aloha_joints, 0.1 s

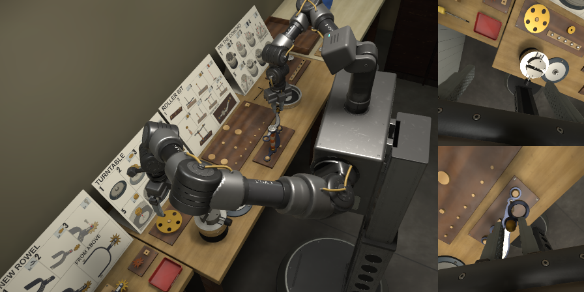R joints 104 56 -125 130 -67 -8 26, 381 -361 1025, 0 0 -100, -72 -69 0, 24. L joints 128 33 -128 95 -72 30 146, 549 315 1230, 0 0 -100, 0 -100 0, 110. Torso joints 878. Base. Camera 34 868 2261, 32 -58 -75, -93 -36 -12
[2.231, 0.572, -2.227, 1.659, -1.263, 0.518, 2.557, 1.00, 1.820, 0.979, -2.180, 2.266, -1.169, -0.143, 0.449, 0.22, 0.878, 0.000, 0.000, 0.000]

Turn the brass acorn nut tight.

[2.232, 0.572, -2.227, 1.659, -1.264, 0.519, 2.556, 1.00, 1.824, 0.979, -2.181, 2.265, -1.169, -0.139, -0.083, 0.22, 0.877, 0.000, 0.000, 0.000]
